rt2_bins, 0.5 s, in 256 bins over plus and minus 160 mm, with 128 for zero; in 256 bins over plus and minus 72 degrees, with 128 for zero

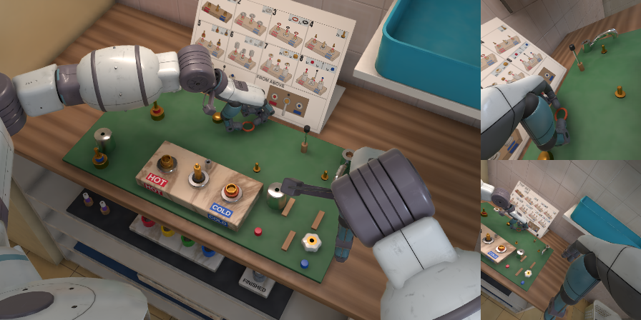R 628 -79 364, 0 0 -100, 90 44 0, 119, tips 21 -14 152, 30 130 154, 6 130 155. L 812 384 17, 1 0 -100, -93 37 -1, 14, tips 25 -34 133, 26 -82 135, 9 -54 84. Base. Camera 237 -276 1043, 38 46 -80, 76 -65 -1

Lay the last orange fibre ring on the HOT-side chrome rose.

0 128 128 128 128 128 128 0 128 128 128 128 128 128 128 128 128 66 134 158 128 128 128 255 128 128 128 127 126 129 128 127 126 128 128 128
